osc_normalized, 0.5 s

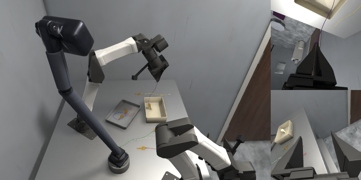R 288 -342 134, 85 43 -30, 36 -90 -24, 75. L 400 33 242, 41 -35 -84, 65 76 0, 3. Camera -351 -318 810, 66 43 -61, 55 -83 1

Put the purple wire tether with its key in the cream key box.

[0.000, 0.000, 0.000, 0.000, 0.000, 0.000, -1.00, -0.203, -0.204, -0.606, 0.025, 0.034, 0.001, 1.00]
